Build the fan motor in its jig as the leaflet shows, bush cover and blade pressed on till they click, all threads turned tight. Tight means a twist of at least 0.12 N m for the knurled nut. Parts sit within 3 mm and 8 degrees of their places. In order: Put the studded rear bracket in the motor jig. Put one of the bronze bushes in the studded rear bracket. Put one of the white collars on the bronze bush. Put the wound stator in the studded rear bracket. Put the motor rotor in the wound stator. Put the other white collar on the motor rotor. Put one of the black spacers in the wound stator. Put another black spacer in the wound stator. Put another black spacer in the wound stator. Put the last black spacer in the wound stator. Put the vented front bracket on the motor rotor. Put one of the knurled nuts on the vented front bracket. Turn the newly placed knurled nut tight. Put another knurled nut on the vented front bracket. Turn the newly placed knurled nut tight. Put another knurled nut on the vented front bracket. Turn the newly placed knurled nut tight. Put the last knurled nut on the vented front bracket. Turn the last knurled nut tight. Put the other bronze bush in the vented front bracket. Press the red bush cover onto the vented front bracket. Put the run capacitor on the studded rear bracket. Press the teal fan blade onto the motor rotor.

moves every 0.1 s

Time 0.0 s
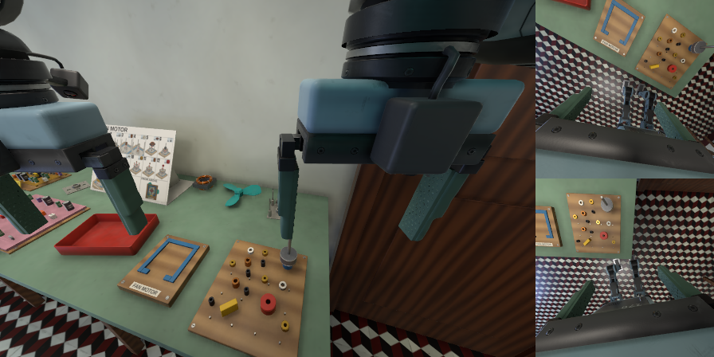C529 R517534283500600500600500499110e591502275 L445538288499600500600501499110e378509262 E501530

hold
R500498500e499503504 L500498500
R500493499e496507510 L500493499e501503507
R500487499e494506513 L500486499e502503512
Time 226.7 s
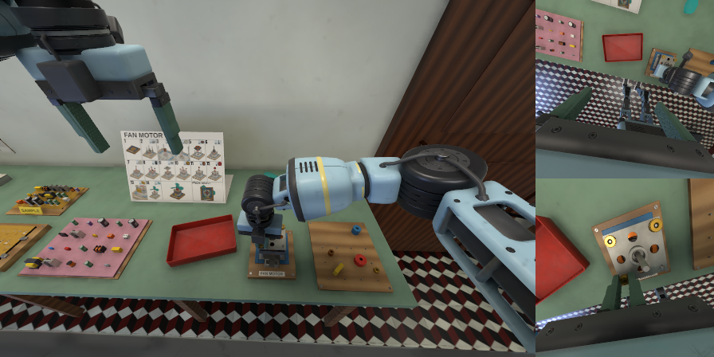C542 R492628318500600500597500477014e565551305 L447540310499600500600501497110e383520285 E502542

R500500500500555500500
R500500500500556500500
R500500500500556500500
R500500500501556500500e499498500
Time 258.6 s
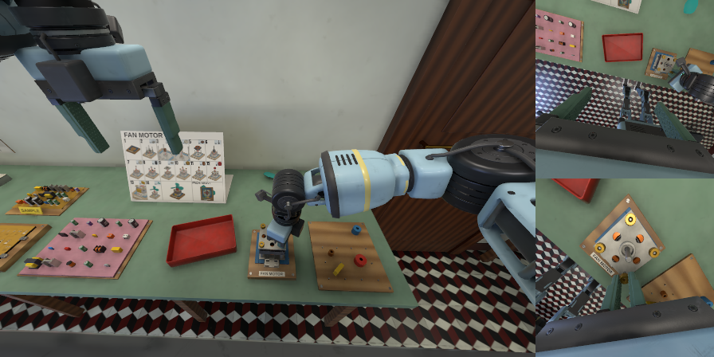C542 R508623317500600500549500587014e581545303 L447539310499600500600501497110e383520285 E502542

R501503500
R502505500
R501505500
R500504500
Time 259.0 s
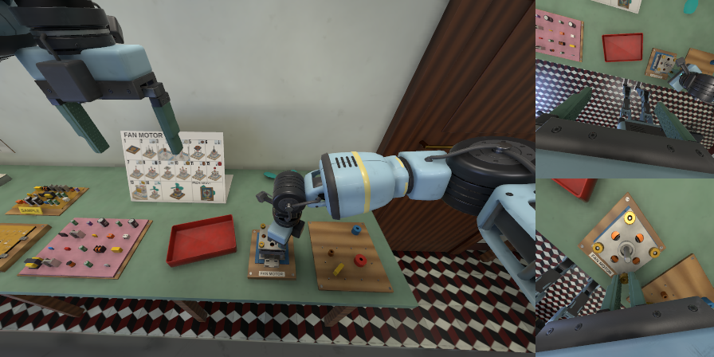C542 R508625317500600500549500587014e581546303 L447539310499600500600501497110e383520285 E502542

R500505500
R500506500
R500504500
hold
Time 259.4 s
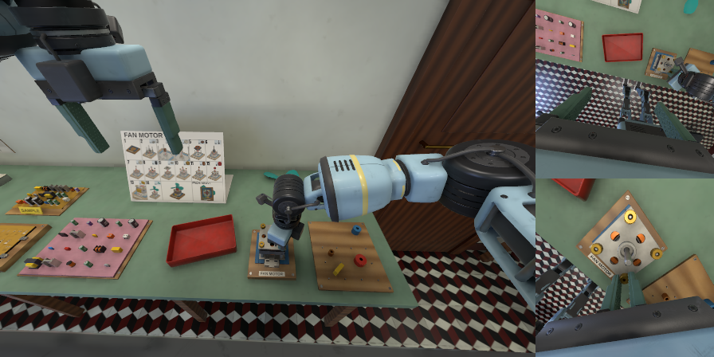C542 R508627317500600500549500587014e580547303 L447539310499600500600501497110e383520285 E502542

hold
R500501500
hold
R500502500
R500502500500504500500
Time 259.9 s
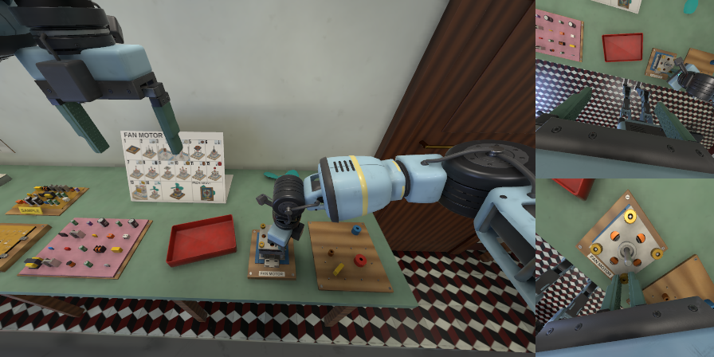C542 R508627317500600500549500587014e580547303 L447539310499600500600501497110e383520285 E502542

R500502500500524500500
R500502500501545500500
R499502500501555500500e499501500
R499502500500557500500
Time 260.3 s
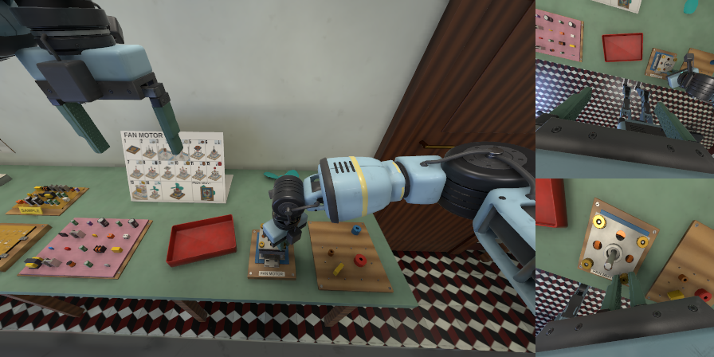C542 R508627317500600501588500548014e580548303 L447540310499600500600501497110e383520285 E502542

R499502500500558500500
R500502500501557500500
R500502501501557500500e500501501
R500502501500558500500
